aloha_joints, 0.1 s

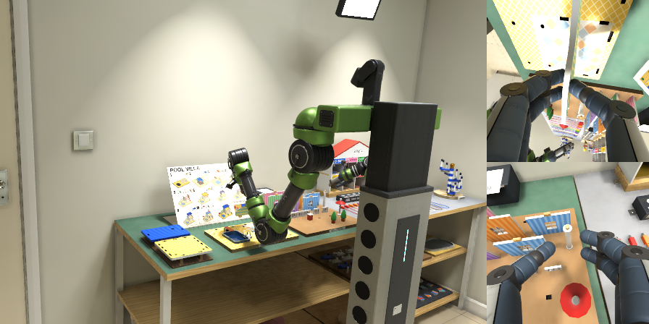R joints 41 12 125 65 -105 71, 547 -418 174, 79 -8 -61, -9 -100 2, 29, tips 0 -24 146, 12 22 147, -12 22 147. L joints 4 23 121 26 -109 -160, 528 142 160, -16 -44 -88, 99 -8 -14, 0, tips 0 8 144, 12 -9 146, -12 -9 146. Torso joints 505. Base. Camera -936 1207 680, 81 -56 -19, -56 -83 5
[0.062, 0.394, 2.111, 0.460, -1.905, -2.793, 0.00, 0.000, 0.008, 0.144, 0.012, -0.009, 0.146, -0.012, -0.009, 0.146, 0.724, 0.205, 2.185, 1.131, -1.840, 1.232, 0.23, 0.000, -0.024, 0.146, 0.012, 0.022, 0.147, -0.012, 0.022, 0.147, 0.505, 0.000, 0.000, 0.000]

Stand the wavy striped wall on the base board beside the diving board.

[0.059, 0.395, 2.112, 0.458, -1.905, -2.792, 0.00, 0.000, -0.022, 0.126, 0.012, 0.018, 0.130, -0.012, 0.018, 0.130, 0.726, 0.206, 2.182, 1.133, -1.840, 1.230, 0.23, 0.000, -0.024, 0.146, 0.012, 0.023, 0.147, -0.012, 0.023, 0.147, 0.505, 0.000, 0.048, 0.000]
